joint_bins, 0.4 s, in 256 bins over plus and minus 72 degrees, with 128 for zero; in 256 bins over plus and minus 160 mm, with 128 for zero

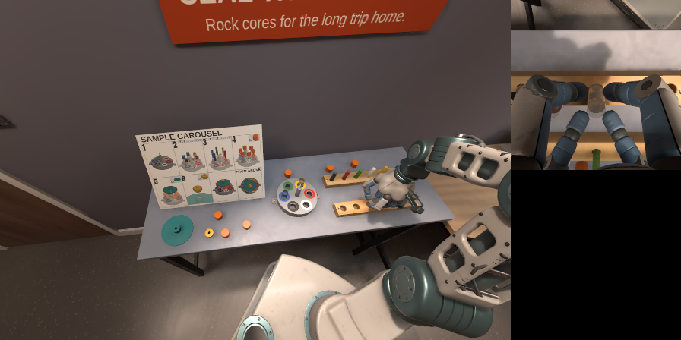R joints 35 -49 11 125 0 44 -70, 498 -26 73, 0 0 -100, 13 99 0, 32, tips 0 -26 158, 26 0 157, 0 25 158, -26 0 158. Torso joints 553. Base. Head 31 55. Camera 2 200 714, 49 29 -82, 51 -86 0

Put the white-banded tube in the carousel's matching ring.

128 128 128 128 128 128 128 33 128 133 128 124 128 128 128 123 128 132 128 128 128 128 128 128 128 128
